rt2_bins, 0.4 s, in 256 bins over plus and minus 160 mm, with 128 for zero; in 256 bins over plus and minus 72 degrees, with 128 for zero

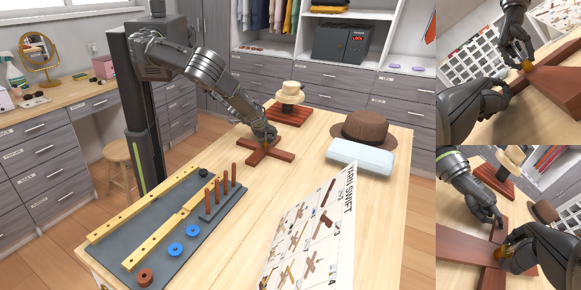R 517 -135 47, 0 0 -100, 72 70 0, 21, tips 13 23 104, 20 58 105, 5 57 104, -8 34 53, -18 33 48. L 505 -37 -2, 38 -32 -87, -80 36 -49, 0, tips 28 -66 79, 24 -92 102, 4 -33 54, -8 -32 49, -18 -32 46. Base. Camera 499 -1090 629, -16 83 -54, 98 18 -1

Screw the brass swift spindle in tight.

0 129 128 128 128 128 75 235 128 128 128 128 127 128 128 128 128 128 128 126 128 128 127 128 128 128 128 128 128 255 128 128 128 128 128 128 128 128 128 128 128 128 128 128 128 128 128 128
